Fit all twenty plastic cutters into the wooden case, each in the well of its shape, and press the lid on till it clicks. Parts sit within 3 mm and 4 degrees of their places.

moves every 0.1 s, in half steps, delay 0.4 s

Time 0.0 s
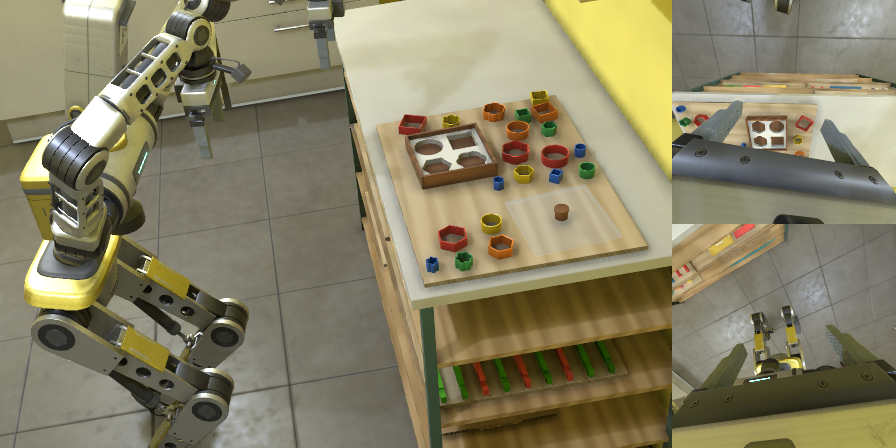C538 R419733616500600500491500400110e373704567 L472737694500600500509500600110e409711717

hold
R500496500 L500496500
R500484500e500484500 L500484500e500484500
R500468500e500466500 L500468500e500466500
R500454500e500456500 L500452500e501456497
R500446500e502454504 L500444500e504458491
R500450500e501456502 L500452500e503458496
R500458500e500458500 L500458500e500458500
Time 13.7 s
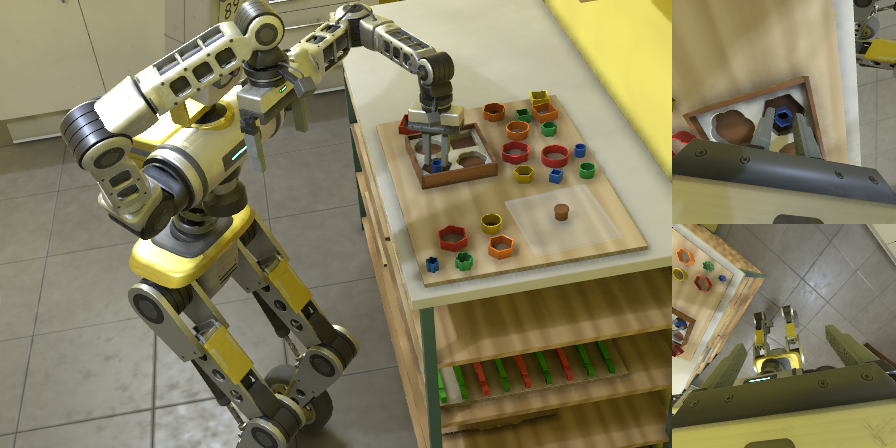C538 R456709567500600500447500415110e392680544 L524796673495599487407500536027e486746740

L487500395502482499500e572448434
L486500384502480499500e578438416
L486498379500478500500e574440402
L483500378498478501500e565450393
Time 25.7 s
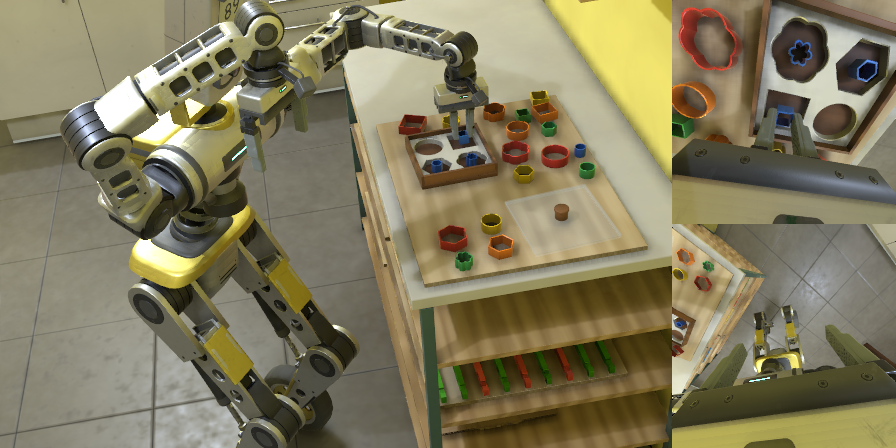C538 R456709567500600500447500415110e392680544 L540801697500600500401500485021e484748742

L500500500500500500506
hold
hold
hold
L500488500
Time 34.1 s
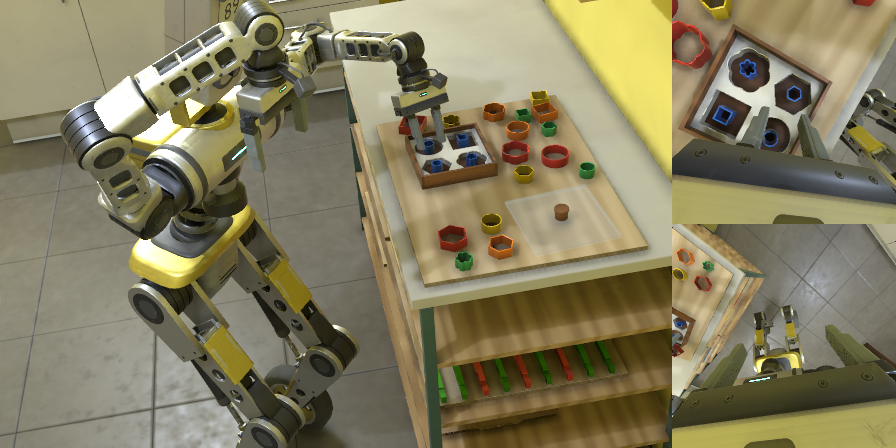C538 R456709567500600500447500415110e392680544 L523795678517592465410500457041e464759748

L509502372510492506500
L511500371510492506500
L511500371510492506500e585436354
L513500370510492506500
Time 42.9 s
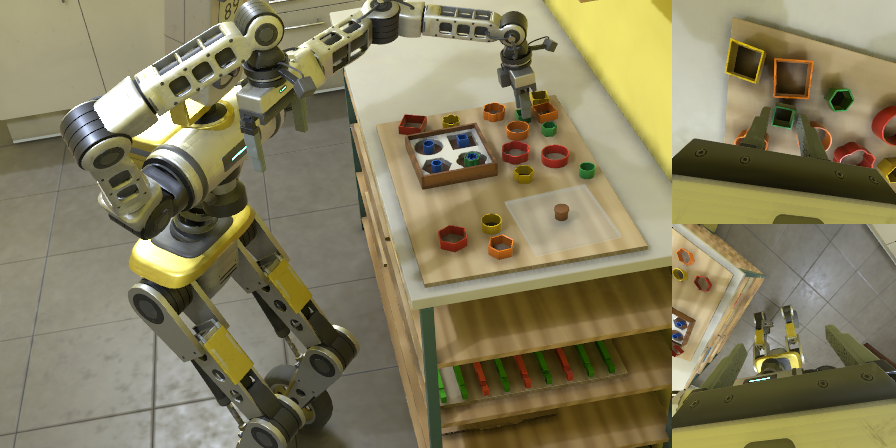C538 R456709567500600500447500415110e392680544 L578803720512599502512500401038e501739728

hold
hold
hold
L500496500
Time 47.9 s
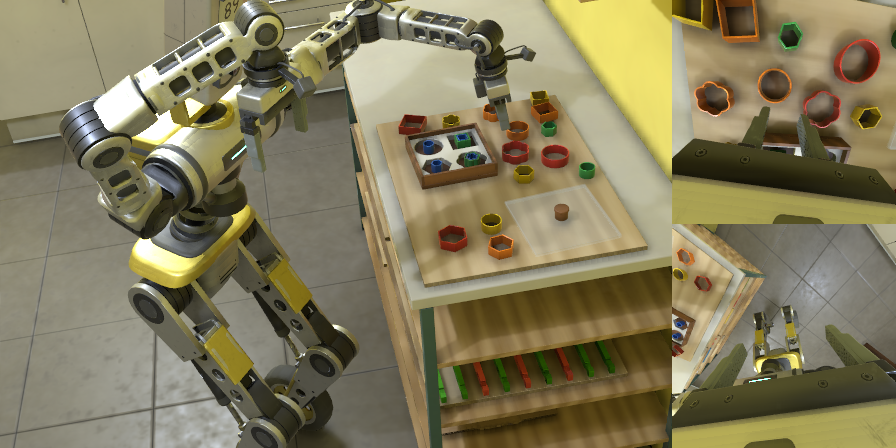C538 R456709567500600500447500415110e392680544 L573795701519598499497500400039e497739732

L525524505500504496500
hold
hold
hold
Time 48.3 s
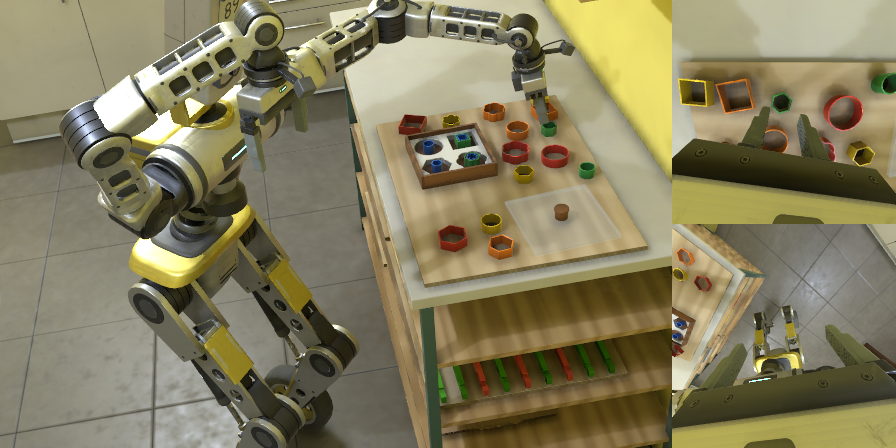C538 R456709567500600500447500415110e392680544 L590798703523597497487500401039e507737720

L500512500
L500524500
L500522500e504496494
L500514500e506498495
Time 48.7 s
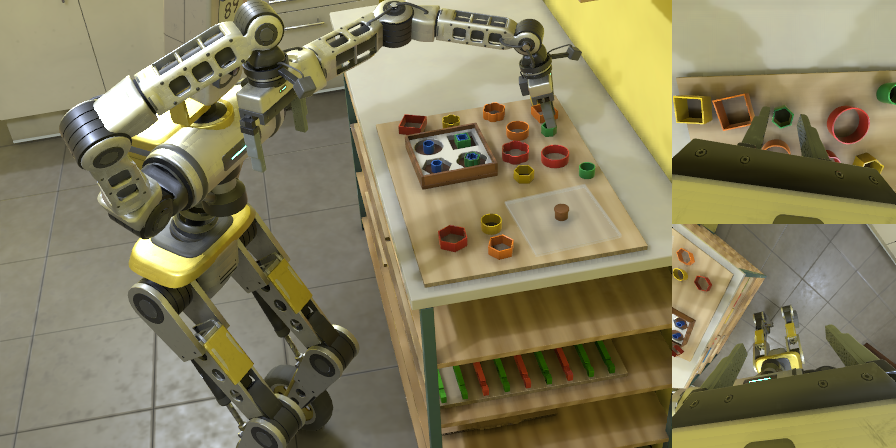C538 R456709567500600500447500415110e392680544 L591799704525597497486500401039e508737720

L502504499
L498504501501500502488
hold
L500500500
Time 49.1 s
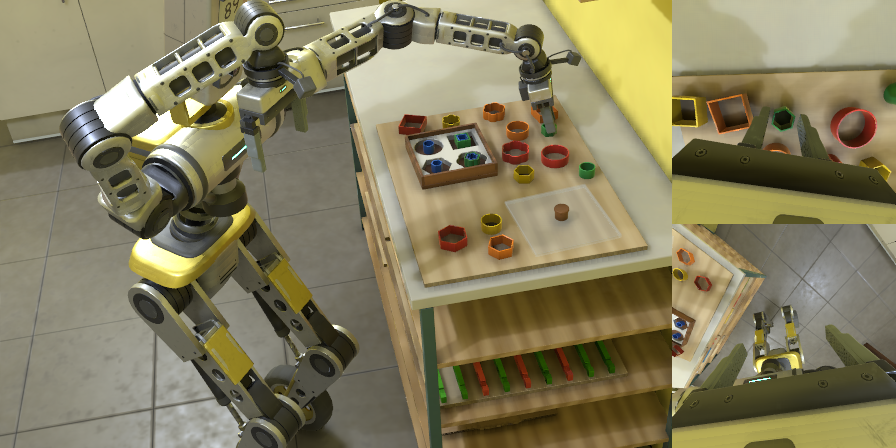C538 R456709567500600500447500415110e392680544 L591803704525597497486500401039e508737719

hold
L500496500
L500474500500500500497
L499452498
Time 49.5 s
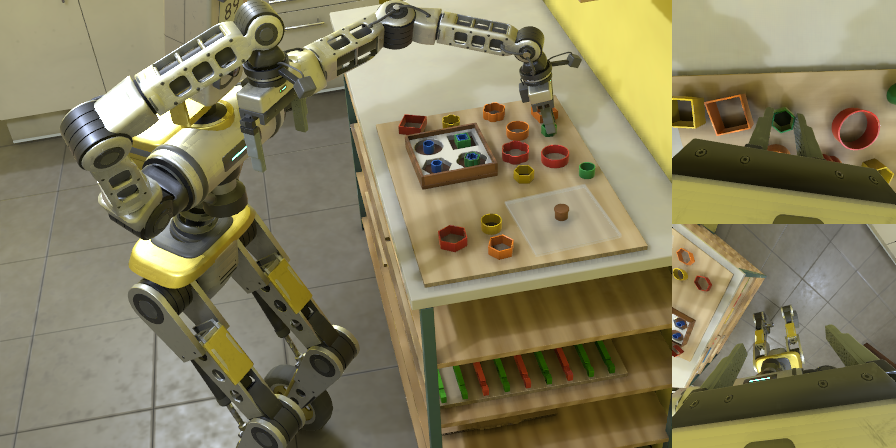C538 R456709567500600500447500415110e392680544 L591804704524597497486500401030e508737719

L494442496
L483450493500504500500
L457470481500514500500
L430490468500524500500
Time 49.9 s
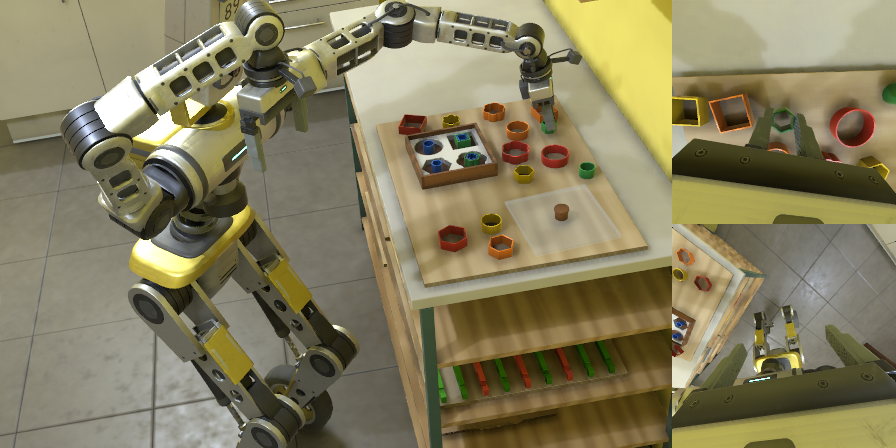C538 R456709567500600500447500415110e392680544 L591797703524597497486500401030e508736719

L402500457500532500500
L384502449498538501500
L375500444498542501500
L373500443501542502500
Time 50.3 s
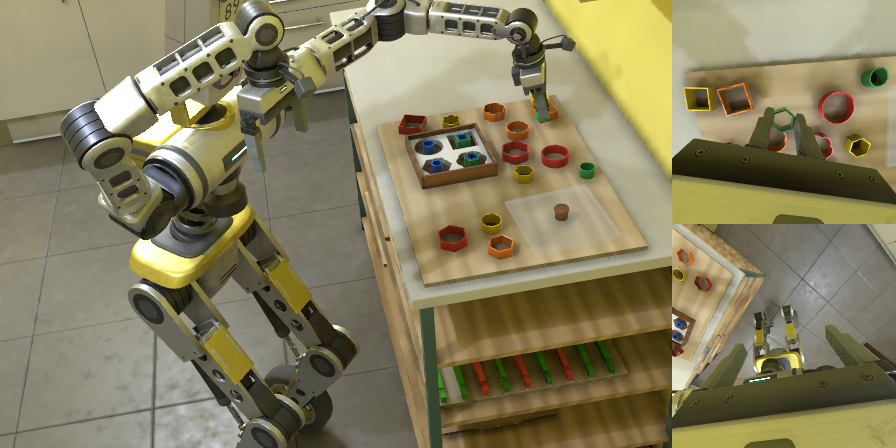C538 R456709567500600500447500415110e392680544 L580791698524597494474501403030e502736727

L373502443501542502500
L373502443499542503500
L381502446499540503500e463532519
L392504451499536503500e472530512
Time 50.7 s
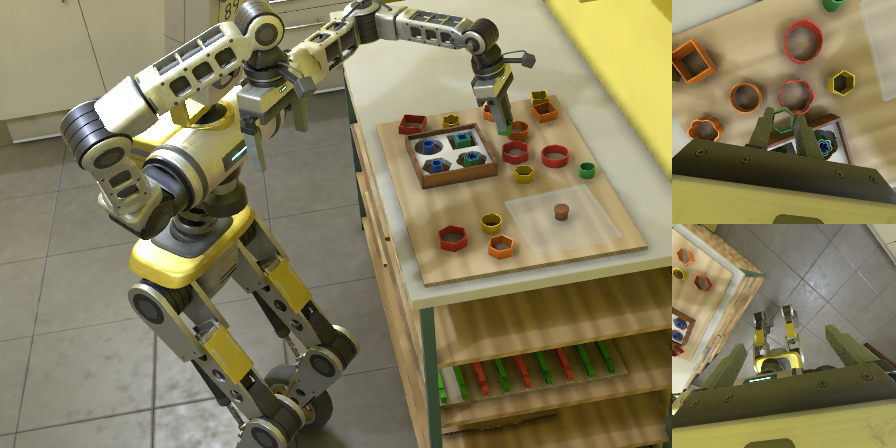C538 R456709567500600500447500415110e392680544 L557791688522597488450501413030e489745739

L418510463499528503500
L444516477499518503500
L471510488
L491504496501504502500
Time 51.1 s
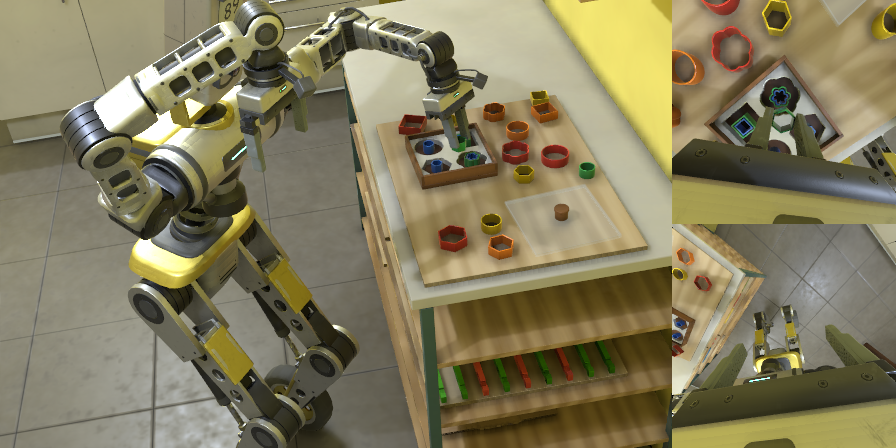C538 R456709567500600500447500415110e392680544 L532791677518597483428501431030e480751743

hold
hold
L500508500498500501500
L500518500497500499500
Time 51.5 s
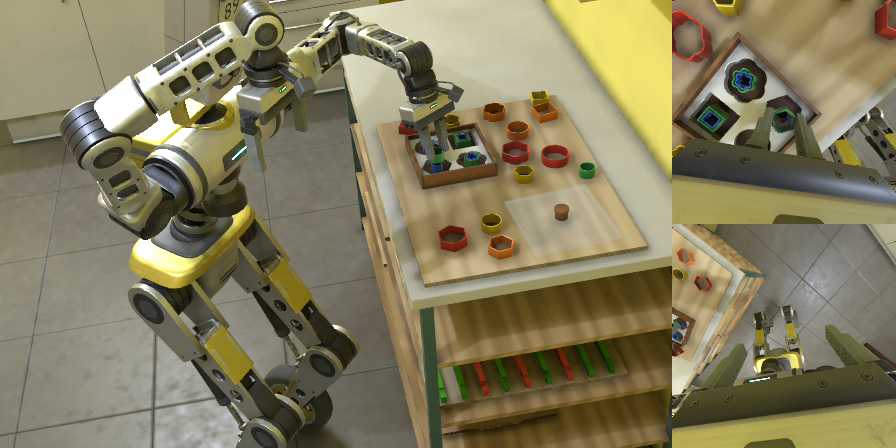C538 R456709567500600500447500415110e392680544 L525793673515597481422501438030e479753744

L500526500
L500530500
L500526500
L500520500
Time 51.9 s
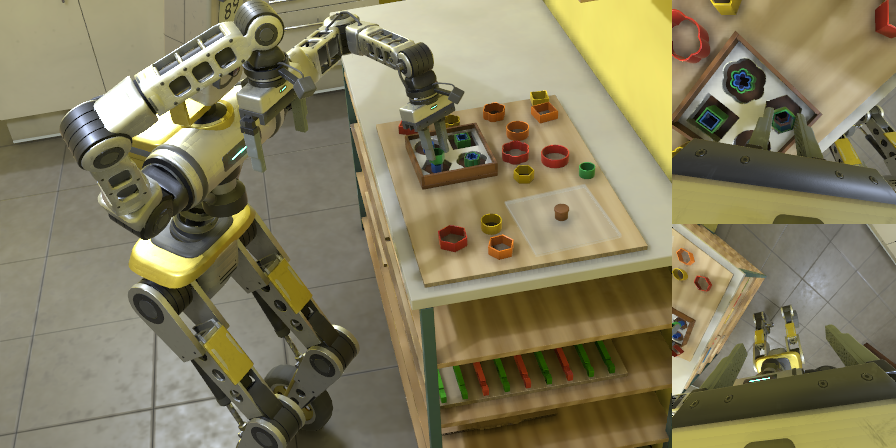C538 R456709567500600500447500415110e392680544 L525795673515597481422500438030e478753744

hold
hold
L500500500
hold
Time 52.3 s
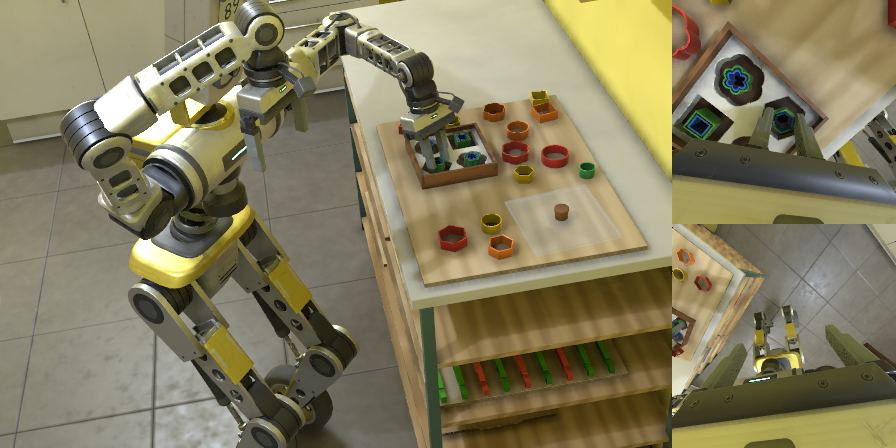C538 R456709567500600500447500415110e392680544 L525801673515597480422500438030e477753744

L500500500500500500506
hold
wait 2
L500496500
L500480500
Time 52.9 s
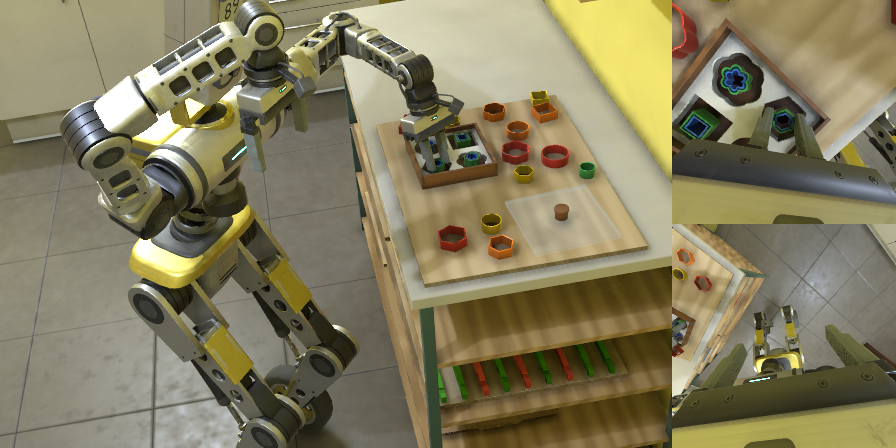C538 R456709567500600500447500415110e392680544 L525801673516597480422500438036e477753744

L500464500
L506468499500498500500
L517484498
L541494493496496497500
L570498487496494496507
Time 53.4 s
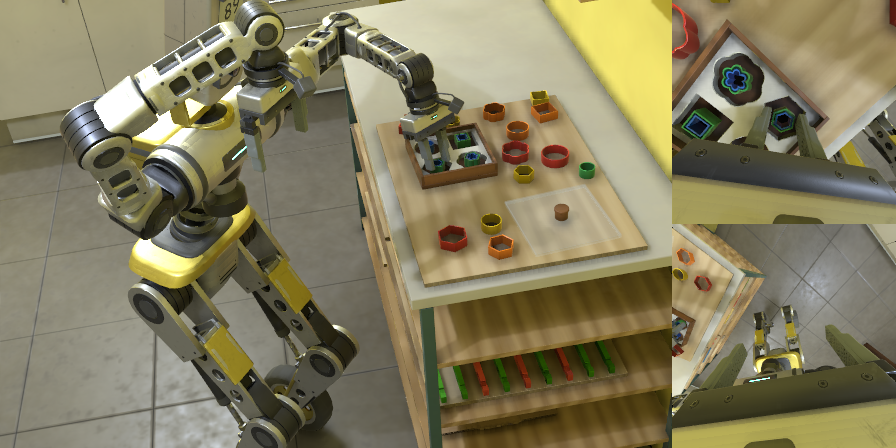C538 R456709567500600500447500415110e392680544 L525797673516597480422500438036e477753744

L597500484496490496500
L614500481495490494500
L622500479495488494500
L624500480493488495500
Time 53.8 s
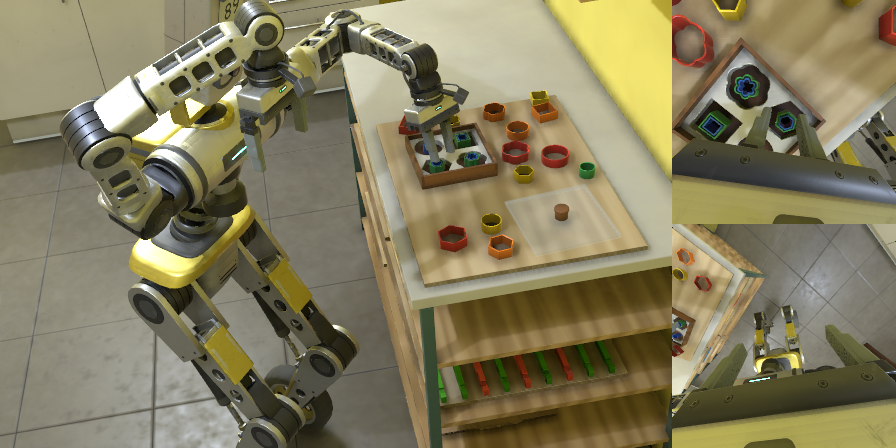C538 R456709567500600500447500415110e392680544 L533795672518596479424500435042e482749742

L624500480492488493500
L624498480493488490500
L623498478494488492500e559472426
L622498479494488492500e559478417
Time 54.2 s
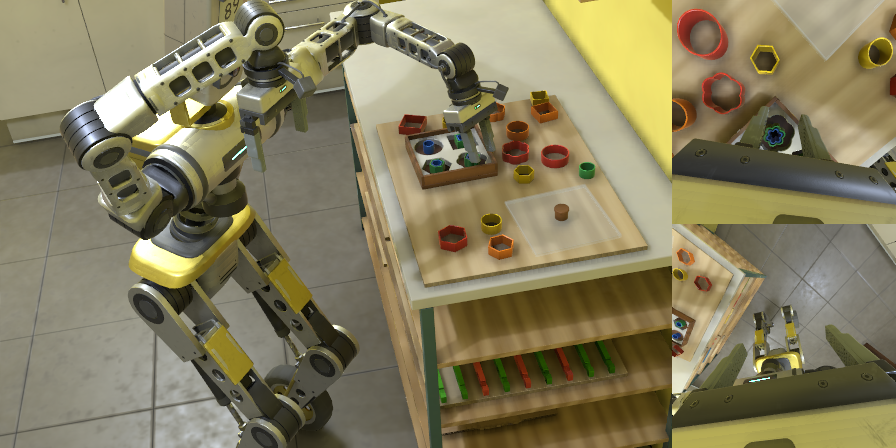C538 R456709567500600500447500415110e392680544 L555795668522595477429500430043e496740733

L616498482495488491500
L605504483496490493500
L580518486497492495500
L554530491497494495500
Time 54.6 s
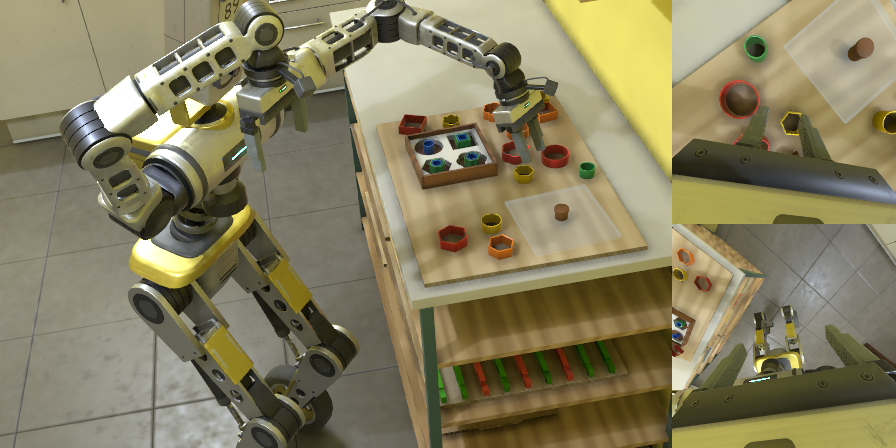C538 R456709567500600500447500415110e392680544 L585794664529592474436499423043e509734717

L526522498
L509508500
hold
hold
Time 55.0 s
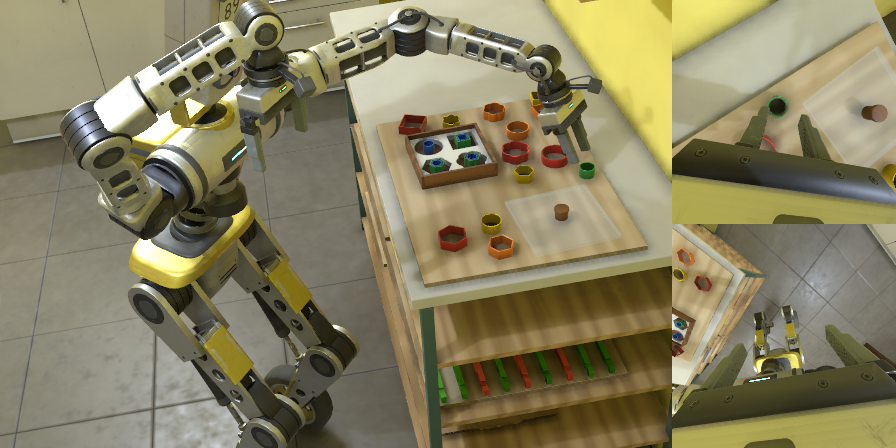C538 R456709567500600500447500415110e392680544 L601797661534591474440500420043e517737701

L500514500
L501524502
L500522500
L500514500
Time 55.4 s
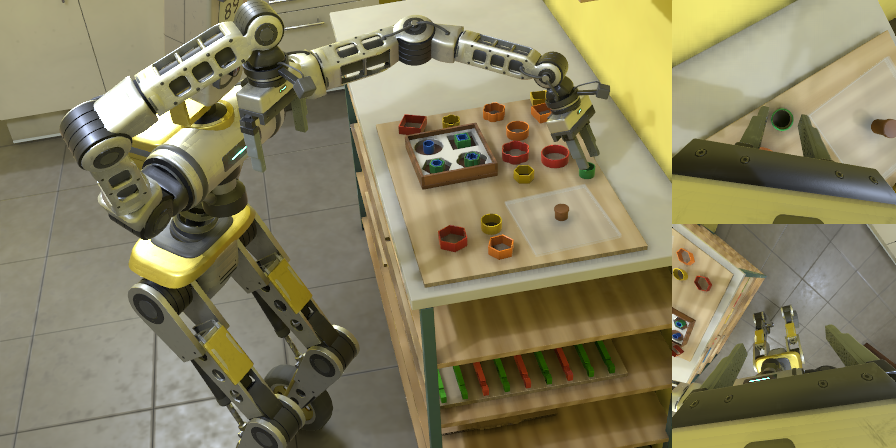C538 R456709567500600500447500415110e392680544 L603799661535590474441500420043e517738700

hold
L500502500500500500488
hold
hold
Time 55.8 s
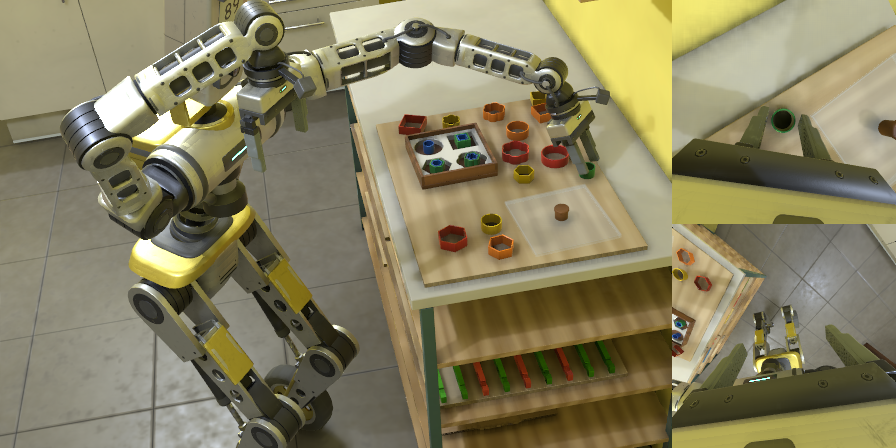C538 R456709567500600500447500415110e392680544 L603803661535590474441500420043e518740700

hold
L500496500
L500474500
L498452501
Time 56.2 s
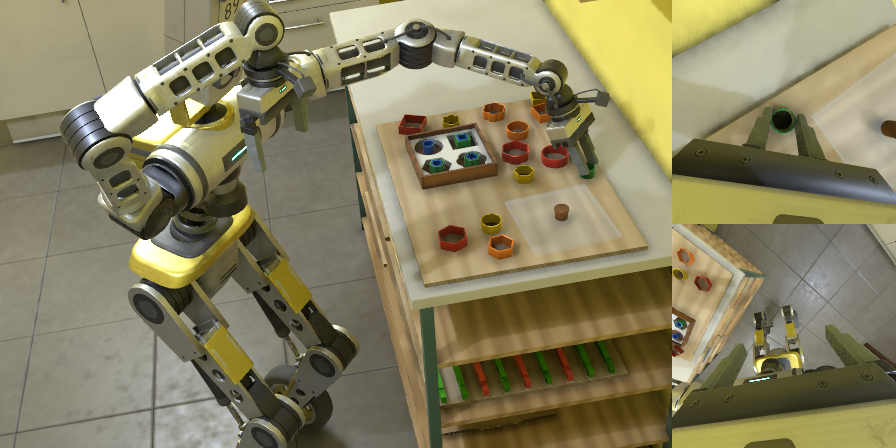C538 R456709567500600500447500415110e392680544 L603803661535590474441500420033e518740700

L493444504
L483450506500504500500
L457470517500508500500
L428490530500514500500
L400500542500518500500
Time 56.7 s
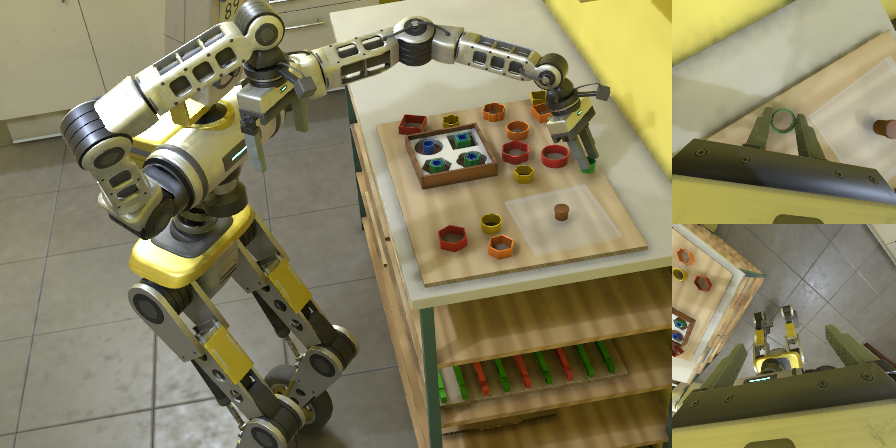C538 R456709567500600500447500415110e392680544 L603796661535590474441500420033e517737702

L380500547498522501500
L373502551499524503500
L371500551501524502500
L370500550501524502500
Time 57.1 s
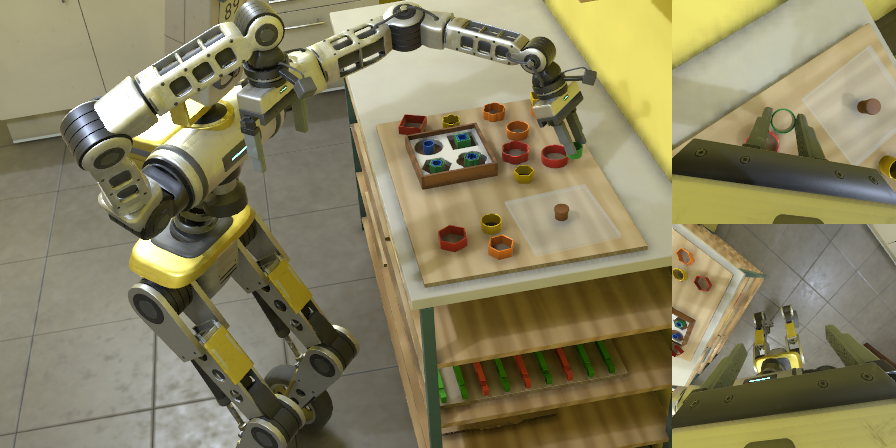C538 R456709567500600500447500415110e392680544 L592791665534590472435501424033e508735718

L369502551500524500500e395566567
L371502551500524500500e390572553
L373502551499526503500e390566540
L379500548499524503500e392558525
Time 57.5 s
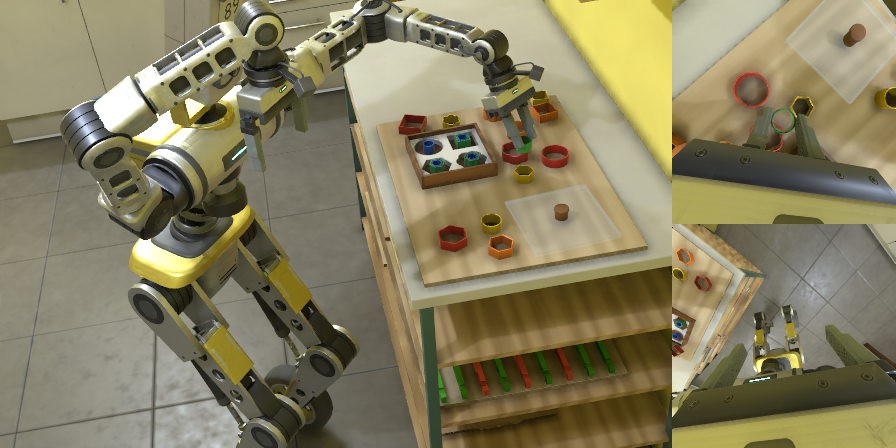C538 R456709567500600500447500415110e392680544 L565791676529590467423501436033e489744739

L388502545501520502500e397552514
L416508533501516502500e420534507
L444516522502512504500e445520503
L472512512
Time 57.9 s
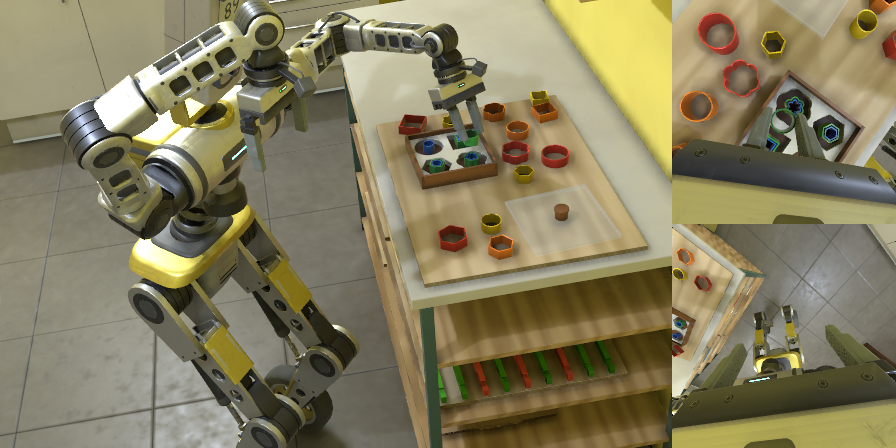C538 R456709567500600500447500415110e392680544 L538791686522590462413501450033e465759748

hold
hold
L500500500
L500502500
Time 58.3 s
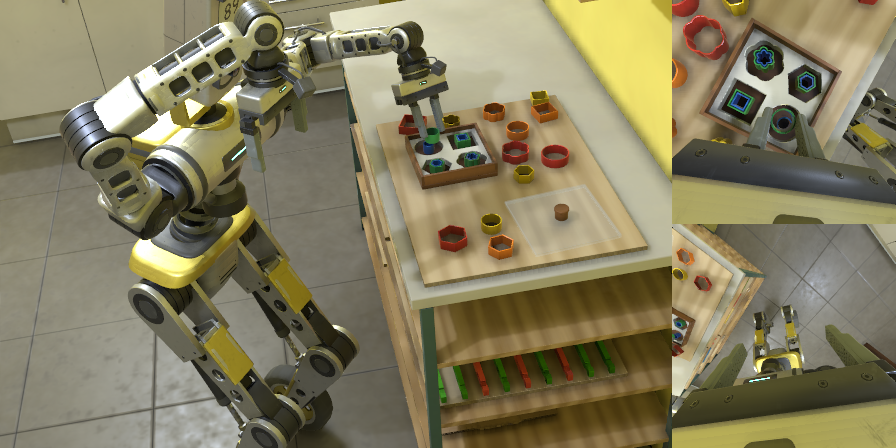C538 R456709567500600500447500415110e392680544 L522793692518590460409500459033e452764748

L500508500497500499500
L500516500
L498526501
L500532500
L500528500
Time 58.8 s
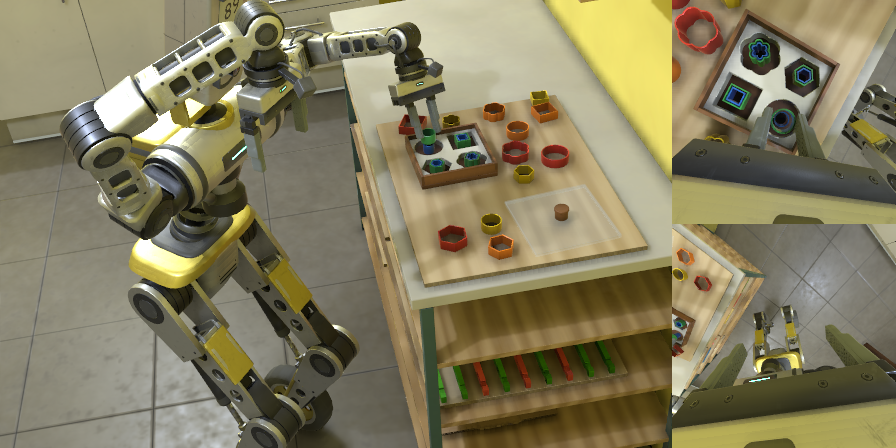C538 R456709567500600500447500415110e392680544 L522793692518590460408500460033e451764748

L500518500
L500510500
hold
hold
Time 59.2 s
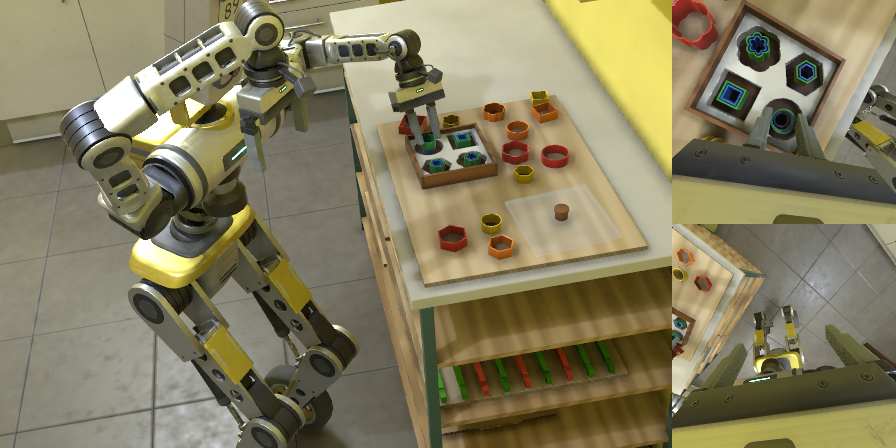C538 R456709567500600500447500415110e392680544 L521799692518590459408500460033e450765748

hold
L500500500
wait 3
L500500500500500500506
hold
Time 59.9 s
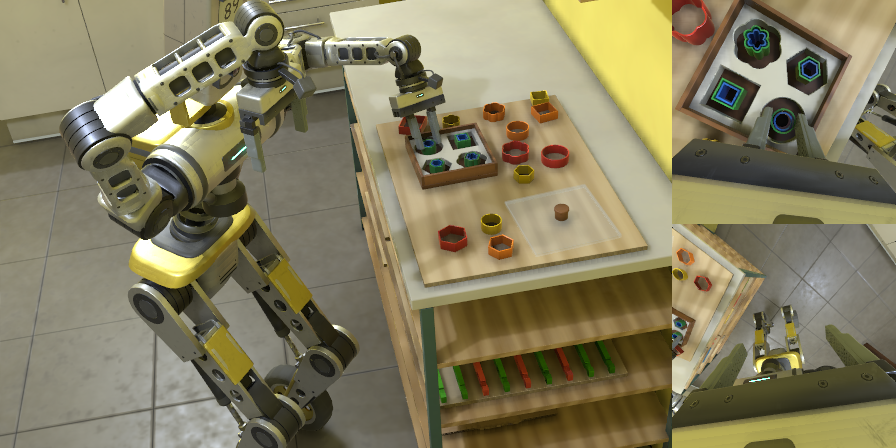C538 R456709567500600500447500415110e392680544 L521801692518590459409500460033e449765748

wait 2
L500492500
L500474500
L500464500
L502474495
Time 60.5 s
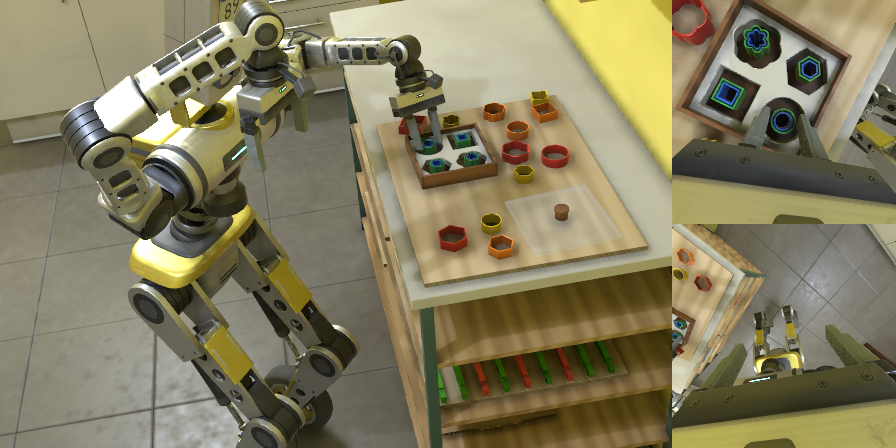C538 R456709567500600500447500415110e392680544 L521801692518590459409500460039e449765748

L507488479503500501500
L518496455505502502500
L526500431509502504513e584472493
L533500410512500505500
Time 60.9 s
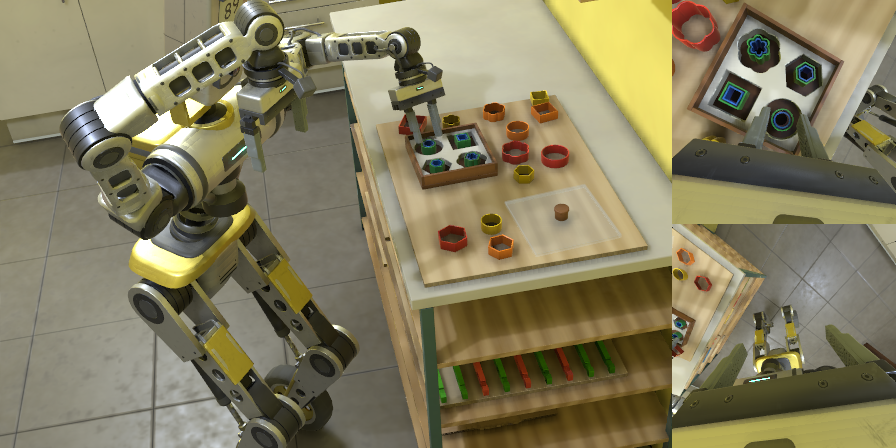C538 R456709567500600500447500415110e392680544 L522795692518590459409500459039e451763749

L538500398513500504500
L537502392514500506500
L537502392514500506500
L539502391513500504500
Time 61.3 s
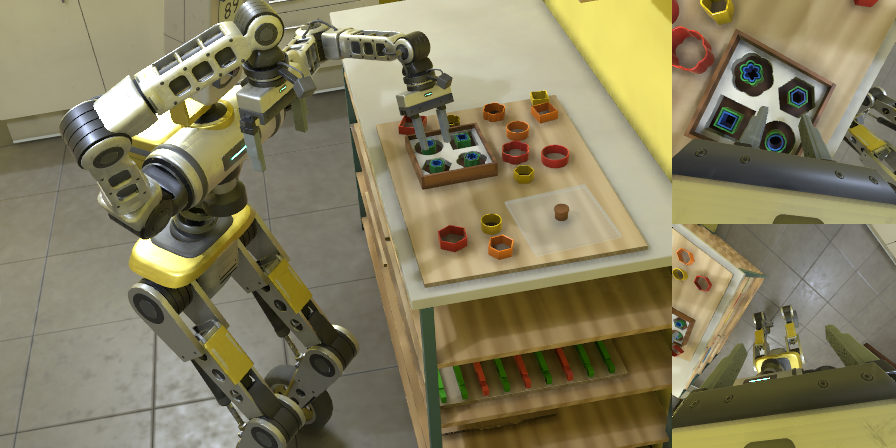C538 R456709567500600500447500415110e392680544 L528795676515593466408500460052e468757747

L540500393512500505500
L540500393512500505500
L538500393513500504500e577448378
L536500399512500505500
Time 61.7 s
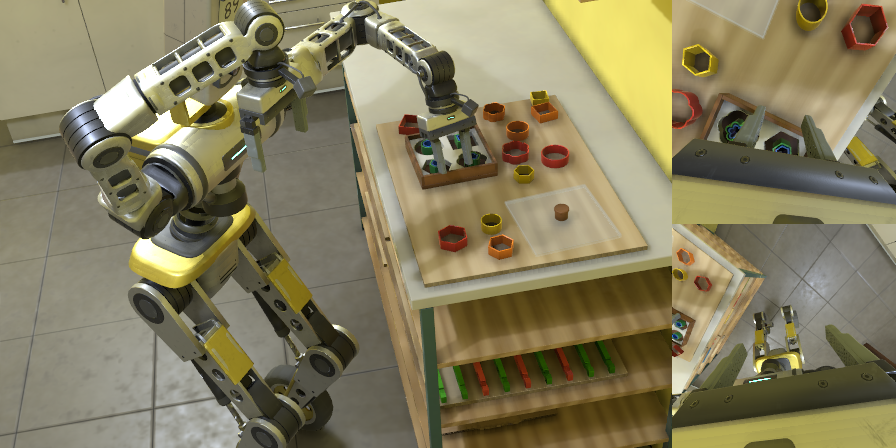C538 R456709567500600500447500415110e392680544 L535795655511596475408500460052e496740733

L532504412511500504500
L522522437508500503500
L512530462
L505520484500500500500
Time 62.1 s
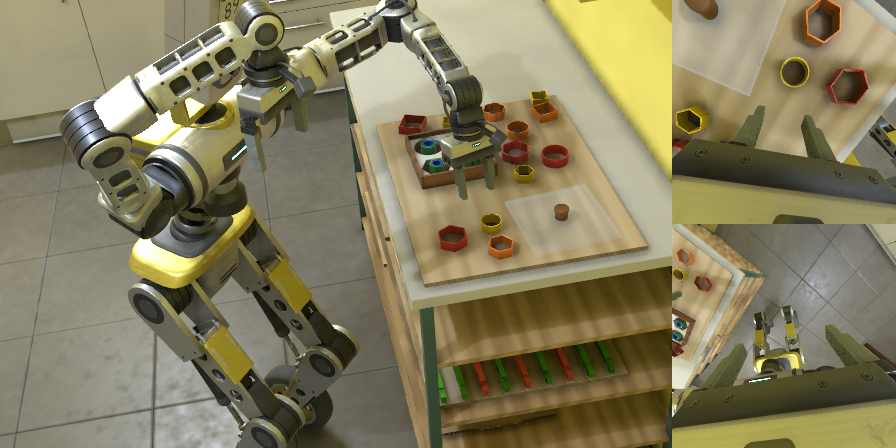C538 R456709567500600500447500415110e392680544 L544795631506599486408500460052e513729708

L503504496500500500500
hold
L500500500
L500504500
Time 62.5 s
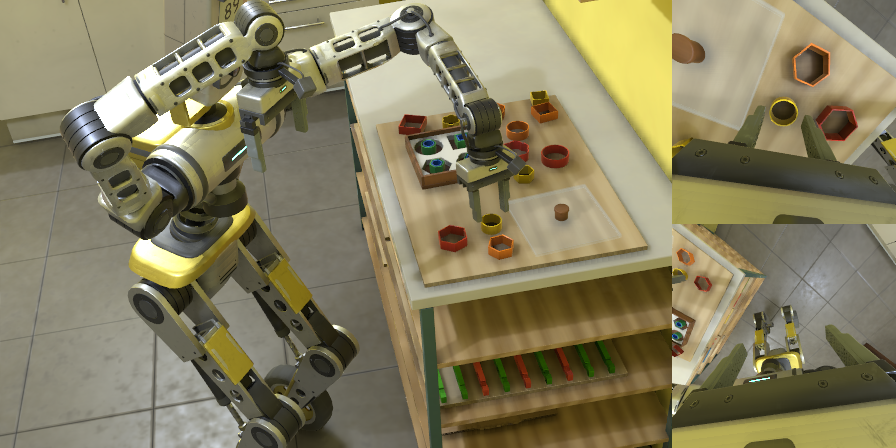C538 R456709567500600500447500415110e392680544 L547800624505599489408500460052e518729695

L500516500
L500522500
L500520500
L500512500
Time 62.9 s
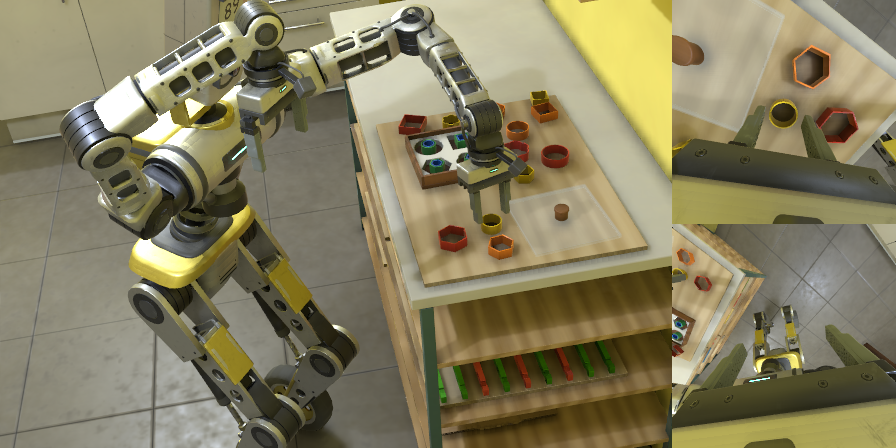C538 R456709567500600500447500415110e392680544 L547800624505599489408500460052e518730695

hold
L500502500500500500488
hold
hold
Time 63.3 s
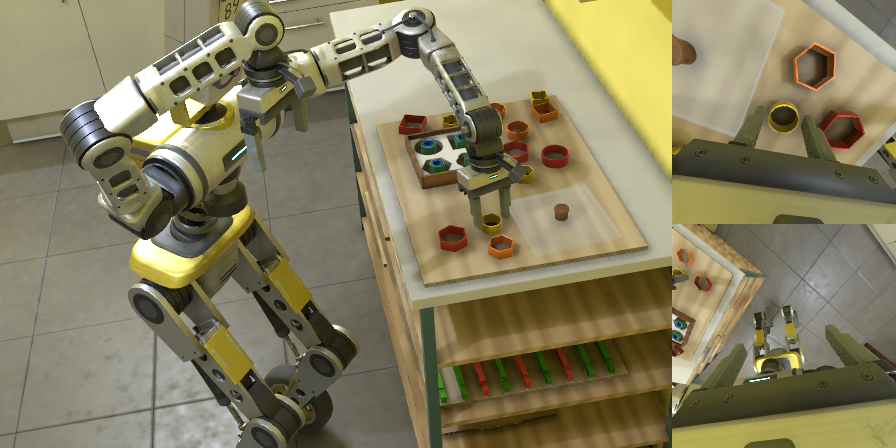C538 R456709567500600500447500415110e392680544 L547804624505599489408500460052e518731695

hold
L500490500
L500466500
L499448503
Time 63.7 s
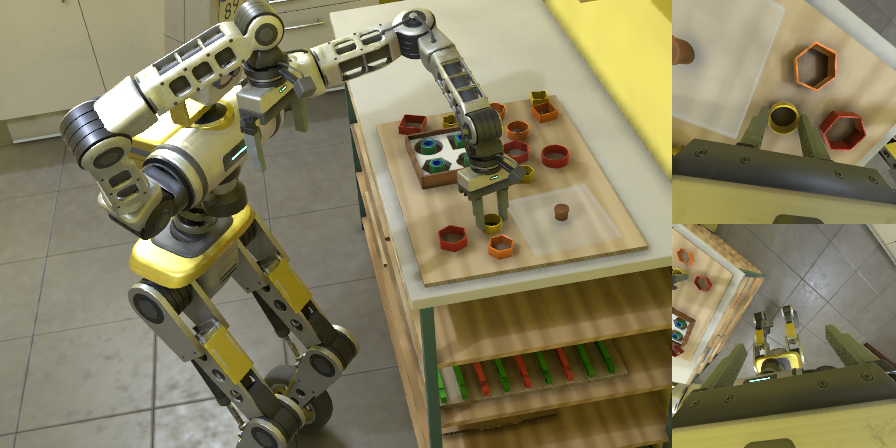C538 R456709567500600500447500415110e392680544 L547804624505599489408500460042e518731695

L497444508
L492456520
L484478544
L474494569
L468500592e463510590
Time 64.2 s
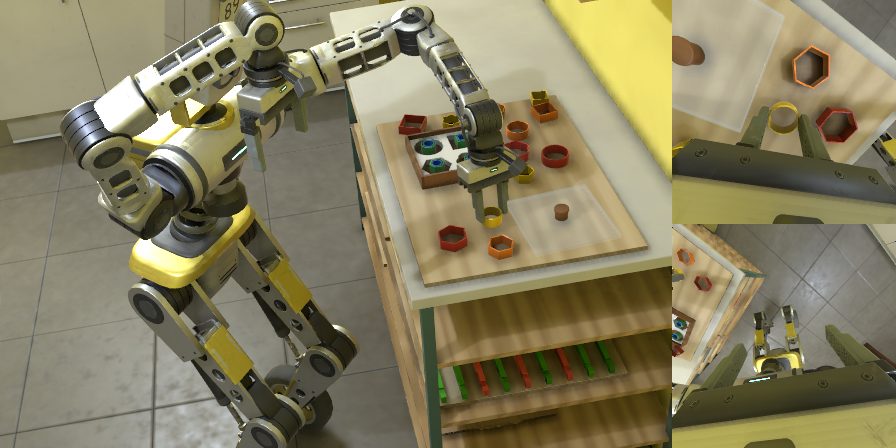C538 R456709567500600500447500415110e392680544 L547795624505599489408500460042e517728696

L463500604e450516601
L460500607
L461502609
L460502612
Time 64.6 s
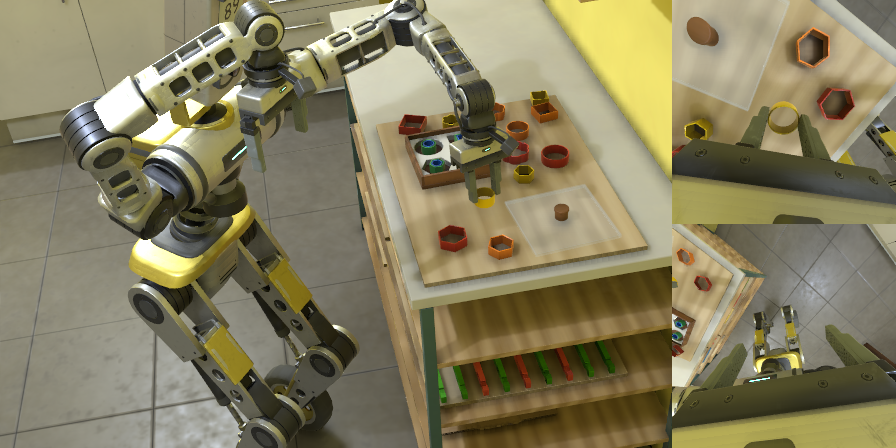C538 R456709567500600500447500415110e392680544 L542792638505599489408500460042e512729711

L460500612
L461500609
L462500607
L465500603
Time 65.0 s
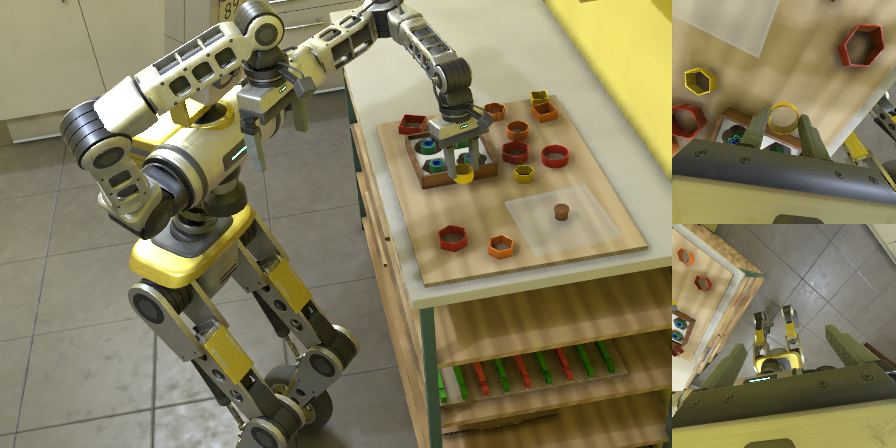C538 R456709567500600500447500415110e392680544 L534792658505599488408500460042e497738732

L469504590e421558526
L477512565
L487514540
L495508521
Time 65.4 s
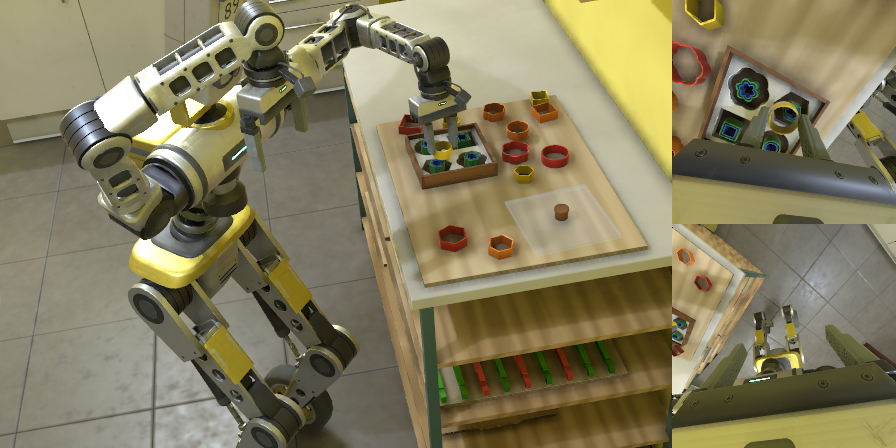C538 R456709567500600500447500415110e392680544 L525792681505599488408500460042e477752745

hold
hold
hold
L500508500
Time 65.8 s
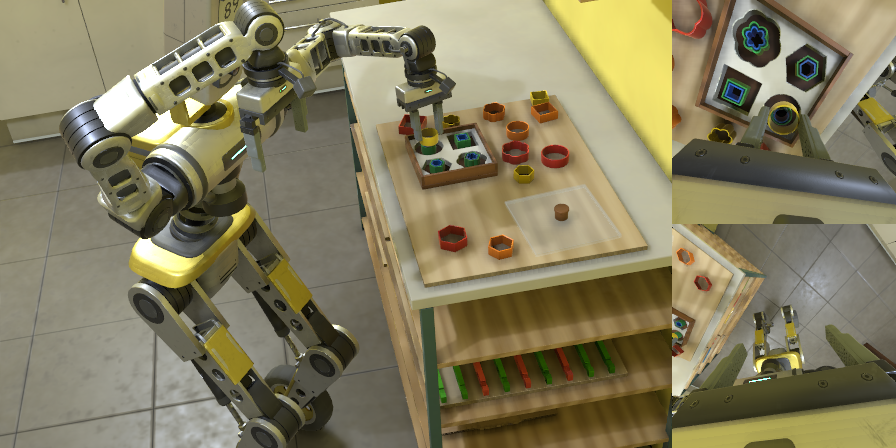C538 R456709567500600500447500415110e392680544 L521794693505599488408500460042e467759747

L502518499497500499500
L502526499
L500530500
L500526500
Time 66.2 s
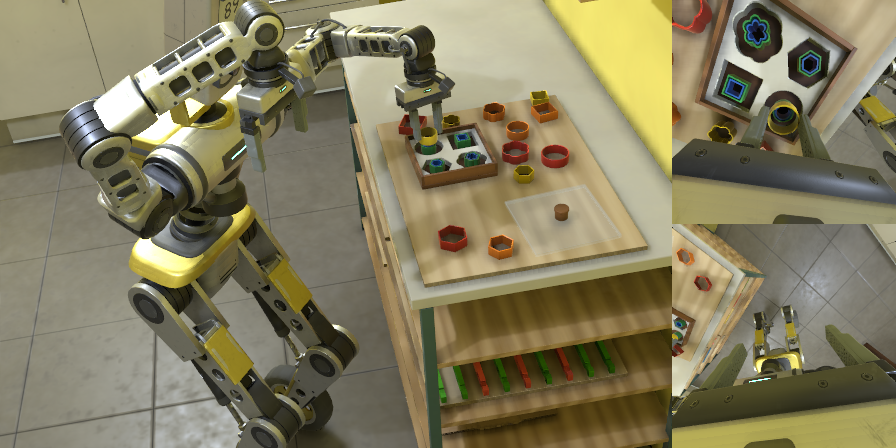C538 R456709567500600500447500415110e392680544 L521795693505599489408500460042e467759747

L500518500
L500510500
hold
hold
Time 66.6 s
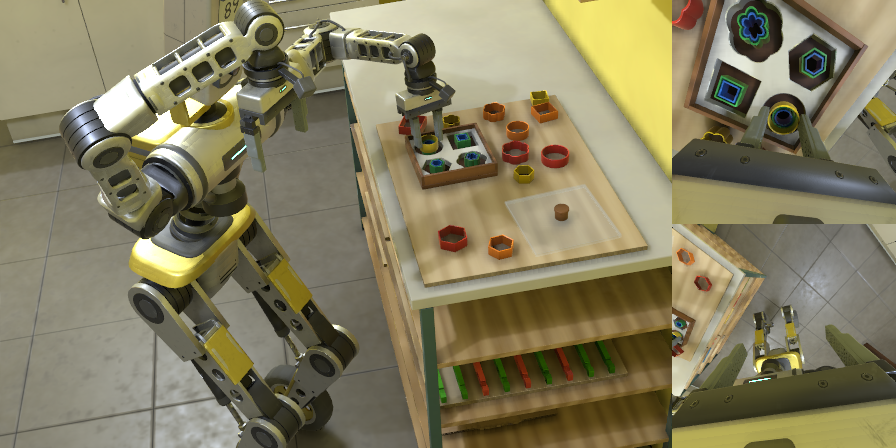C538 R456709567500600500447500415110e392680544 L521800693505599487408500460042e466759747

L500500500500500500506
hold
hold
hold
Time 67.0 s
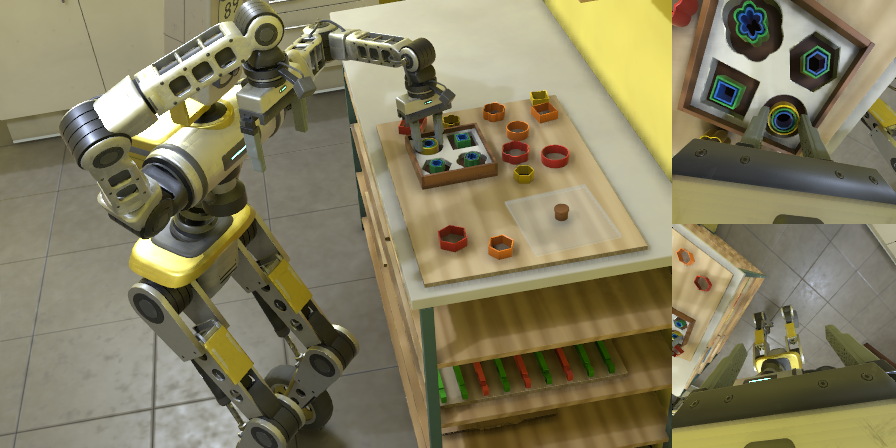C538 R456709567500600500447500415110e392680544 L521801693505599488408500460042e465759747

L500498500
L500480500e504506498
L500464500e508502498
L504468496e514498497
L515482490
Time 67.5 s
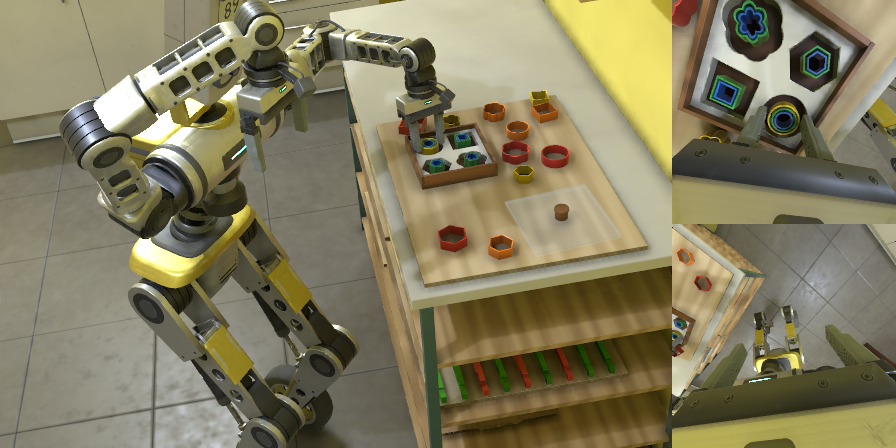C538 R456709567500600500447500415110e392680544 L521801693505599488408500460048e465759747

L539494476
L564498459
L587500442
L605500433
